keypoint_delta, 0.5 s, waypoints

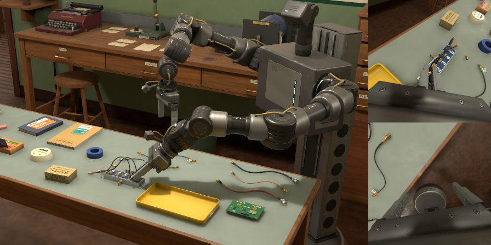R -51 767 1795, 0 100 0, -44 0 90, 110. L -140 811 1431, -73 68 -5, -6 1 100, 7. Camera 849, 1 40 92, 100 -2 0

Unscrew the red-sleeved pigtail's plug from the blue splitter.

R501500499499500501499500500 L495499529497500455527501432
